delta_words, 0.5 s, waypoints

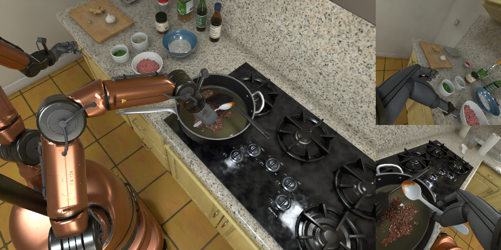R 65 728 449, 2 88 47, 70 32 -64, 0, tips 13 36 103, 20 44 105, 5 44 103, -8 36 47. L -472 751 798, 87 30 39, 48 -31 -82, 81, tips 13 10 103, 18 -89 104, 3 -89 105, -11 -90 102. Camera 962, -1 87 49, 100 1 0

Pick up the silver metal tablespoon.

R left 75 away 95 tipnear 1 ccw 32 tipright 2t500503499i499498499m500500500
